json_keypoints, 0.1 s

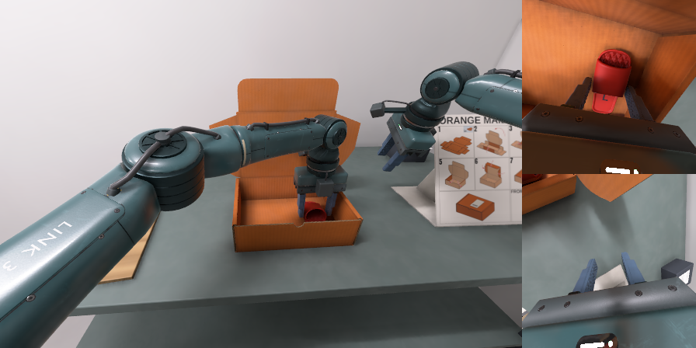R 594 -322 139, 41 2 -91, 91 -9 41, 45. L 508 -129 31, 1 -2 -100, 8 -100 2, 61. Base. Head 1 30. Camera 120 2 361, 87 2 -50, 2 -100 0
{"right": {"points": [545.2, -324.6, 248.2, 564.8, -319.1, 125.6, 623.6, -324.9, 151.8]}, "left": {"points": [507.4, -125.9, 151.0, 511.4, -169.0, 32.0, 505.2, -88.6, 30.0]}, "base": [0.0, 0.0, 0.000], "head": [0.020, 0.519]}

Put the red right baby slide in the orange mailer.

{"right": {"points": [544.9, -324.6, 248.4, 564.5, -319.1, 125.8, 623.4, -325.0, 152.0]}, "left": {"points": [503.3, -119.6, 216.5, 508.4, -162.9, 97.7, 500.7, -82.6, 95.5]}}
